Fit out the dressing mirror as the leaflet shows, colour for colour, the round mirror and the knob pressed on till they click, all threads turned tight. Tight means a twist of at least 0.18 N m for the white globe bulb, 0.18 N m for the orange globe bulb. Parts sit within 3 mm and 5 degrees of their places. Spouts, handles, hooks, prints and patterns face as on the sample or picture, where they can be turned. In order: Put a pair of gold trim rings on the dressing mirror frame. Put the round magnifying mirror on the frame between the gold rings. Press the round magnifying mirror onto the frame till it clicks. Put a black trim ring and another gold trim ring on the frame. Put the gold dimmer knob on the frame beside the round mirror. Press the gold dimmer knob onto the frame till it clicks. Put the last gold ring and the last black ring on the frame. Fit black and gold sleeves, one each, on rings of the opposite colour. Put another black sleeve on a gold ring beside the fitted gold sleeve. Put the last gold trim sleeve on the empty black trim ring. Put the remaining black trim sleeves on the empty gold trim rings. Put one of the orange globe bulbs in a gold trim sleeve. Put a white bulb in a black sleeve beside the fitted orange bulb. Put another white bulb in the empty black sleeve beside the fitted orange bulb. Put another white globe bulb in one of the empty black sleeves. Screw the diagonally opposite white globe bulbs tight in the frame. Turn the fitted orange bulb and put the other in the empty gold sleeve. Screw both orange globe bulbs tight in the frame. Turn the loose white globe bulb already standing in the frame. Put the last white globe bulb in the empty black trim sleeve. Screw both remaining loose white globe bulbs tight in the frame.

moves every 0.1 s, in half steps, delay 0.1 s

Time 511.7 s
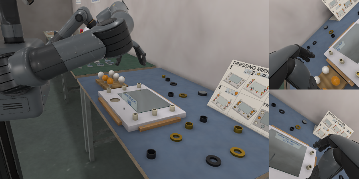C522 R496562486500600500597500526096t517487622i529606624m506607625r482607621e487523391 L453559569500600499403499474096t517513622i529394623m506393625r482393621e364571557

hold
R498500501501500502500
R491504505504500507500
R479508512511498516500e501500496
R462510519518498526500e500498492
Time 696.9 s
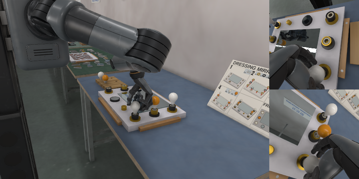C522 R505605461466591476584541536054t517512624i527581625m506582624r487540567e510526375 L511605566512591540509459591053t517488624i527419624m506418625r487460566e425529566

R493500506502398499500 L508500498498398501500e488504503
R493500504500398500500 L509500502498398499500
R493500504500400500500 L509500504499400498500
R492500502501400502500 L507500504500398500500
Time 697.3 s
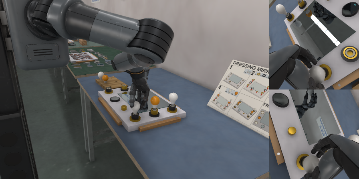C522 R504605461493591459535540585054t517512624i527581625m506582624r487540567e512521375 L512605566481591537443459571052t517488624i527419624m506418625r487460567e423530566

R491500498499398502500 L505500505498398501500
R491498498500400500500 L504500507499400498500
R491498498500398500500 L502500508499398498500e494504502
R493500496500398500500 L500500508500398500500
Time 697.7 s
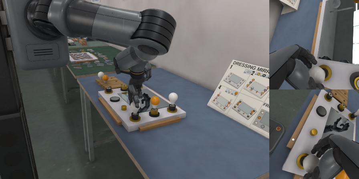C522 R503605462523591466466541585054t517512624i527581625m506582624r487540567e513515378 L512605566461591513409459511053t516488624i527419624m506418625r487460567e421532566

R494500493501398502500e510468520 L501498510500398500500
R495500491501398502500 L498500509498398501500
R498500492500398500500 L496500507498398501500
R498500492500398500500 L496500507500398500500
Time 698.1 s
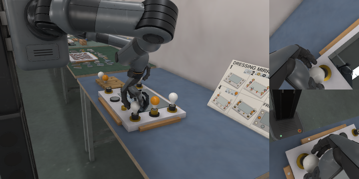C522 R503605461540591492416540537054t517512624i527581625m506582624r487540567e515510382 L512605567463591481428459444053t516488624i527419624m506418625r487460567e422535565

R500498492500400500500 L493500506500400500500e506510492
R502500491498398501500 L493500504500398500500e508510491
R502500491498398501500 L493500504500398500500e507514490
R504500493500398500500 L490500503500398500500e507516490
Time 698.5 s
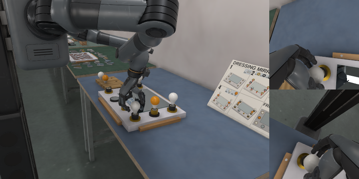C522 R502605460535591522414540468054t517512624i527581625m506582624r487540567e516507386 L511605568486591461487459410053t516488624i527419624m506418625r487460567e423538563

R506500492500398500500 L491500498500398500500
R507500494500400500500 L491500498500400500500
R507500496500398500500e502488516 L491500496500398500500
R508500498500400500500e502482516 L493500496500400500500
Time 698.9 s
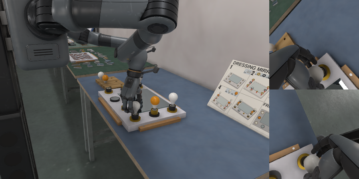C522 R503605459510591540462541417054t517512624i527581625m506582624r487540567e517505389 L510605568518591463554459427053t516488624i527419624m506418625r487460567e424543560

R506498500500418500500 L495500495500418500500
R504498501500440500500 L497500497500438500500
R502500499500468500500 L497500497498466501500
R500500500500490500500 L499498498
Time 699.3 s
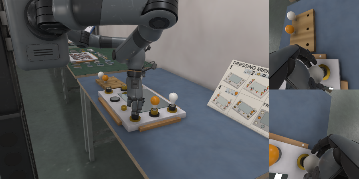C522 R503605459487591539511541409054t517512624i527581625m506582624r487540567e517503390 L510605567535591478585459467053t516488624i527419624m506418625r487460567e425546558

R500500500
hold
Rt500503500i500497500m500497500 Lt500497500i500503500m500503500
Rt500505500i500495500m500495500 Lt500495500i500505500m500505500
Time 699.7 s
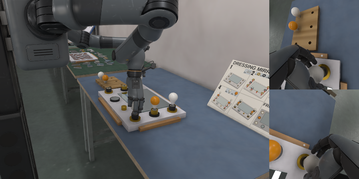C522 R503605459486591539513541409053t517512624i527581625m506581624r487540567e517503390 L510605567535591478586459468051t516487624i527420624m506419625r487460567e425546558

R498502501m500495500 L498500499t500495500m500505500
Rt500504500i500495500m500495500 Lt500496500i500504500m500505500
Rt500499500i500495500m500495500 Lt500496500i500504500m500505500
Ri500495500m500495500 Lt500501500i500504500m500505500
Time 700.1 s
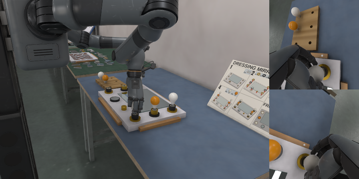C522 R503605460486591539512541409043t517515624i526574625m506574624r487540567e517503391 L509605567535591478586459468041t517483624i526426624m506426625r487460567e425546558

R498502499500504500500i500495500m500495500 L500500500500504500500i500504501m500505500
R496502499500524500500i500495500m500495500 L501500502502526499500i500504501m500502500
R494500500500548500500i500500499m500495500 L503500503502552499500t501491499i500501500m500502499r500500499e497482511
R492500502500574500500i500501500m500495500 L507500504500578500500t501483497i500504498m500505498r500500497
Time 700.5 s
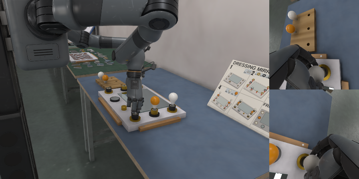C522 R503606459494591541496541409040t517514624i526571625m506569625r487540567e517504390 L509605567530591472578459452039t517484624i526428625m506429625r487460566e425545559

R491500505500594500500t500503500i500498500m500499500 L509500504500598500500t501478496i499507498m500508497
R491500505500602500500t500510499i500494500m500497499r500500499 L507500504500606500500t501481496i499509498m500509497r500500497
R493500506500602500500t501517497i499491498m500493497r500500497e497508490 L509500502500608500500t502480496i499510498m500511497r500500497
R494500508500604500500t502521496i499489497m500490496 L509500502502610499500r500500497e490476517
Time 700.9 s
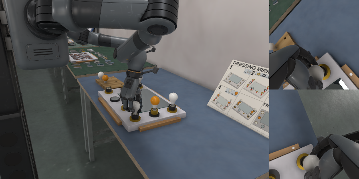C522 R502606460523591534435541436037t516516624i526570625m506568625r487540565e517507388 L510605567502591458522459412036t516480623i526428624m506428625r487460562e423540562

R495500510500604500500r500500497 L510500499502610499500r500500497e490476515
R496500509500602500500t502521496i499488497m500490496r500500497 L510500497502608499500e491480513
R498500509500602500500m500490497r500500497 L509500495500608500500r500499497e493482510
R500500508500602500500r500500497 L509500493499608498500e492484509
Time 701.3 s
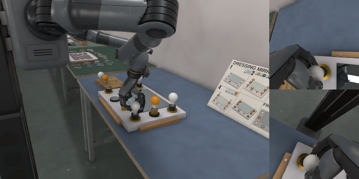C522 R502606461540591508409541500036t516516624i526570625m506567624r487541561e516509384 L511605567470591471450459424036t516481623i526429624m506429625r487460559e422536565

R501500510500604500500 L506502492499608498500e494486508
R503500510500604500500r500501497 L505500490501608498500r500499499e496486507
R504500507500604500500 L504500491501608498500
R506500507499604498500 L501502489499608498500
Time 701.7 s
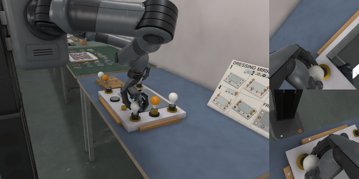C522 R503606462534591476436541565036t516516624i526569624m506566624r487541558e515513380 L511605567458591502410459485036t516481624i526429624m506429625r487458557e421532566

R508500506501602498500t503522496m500491497r500501499 L501502489500606500500
R507500504502604499500 L499502490500608500500
R509500502500604500500 L497500490499610498500
R508500500499604498500 L495500491499610498500
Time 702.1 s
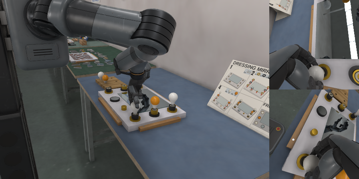C522 R504606462507591460500541591036t516516624i526569624m506566625r487542557e512519376 L511605566473591532428459556036t517482624i526429624m506430625r487458557e422531567

R508500500499604498500 L494502493498608501500
R506500498499604498500e494524493 L493502496498606501500
R505500496499602498500 L493502496498606501500
R505500495500602500500 L493502498498608501500e517492495
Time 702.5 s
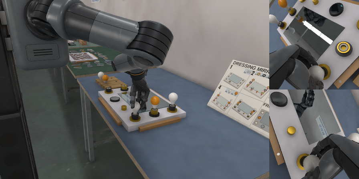C522 R504606461477591466565540565036t514516623i526569624m506566625r487542557e510525374 L510605566504591542491459591036t517482624i526429624m506430625r487458557e424530566

R504500493500604500500t506522496r500501499 L492502500498610501500
R502500491498604499500 L492502500501610502500t499479495m500509497r500499499
R500500492498602499500t510522496e496526507 L492502502501608502500
R498498494498586501500t514522496e498518507 L493502504499590502500t495480496
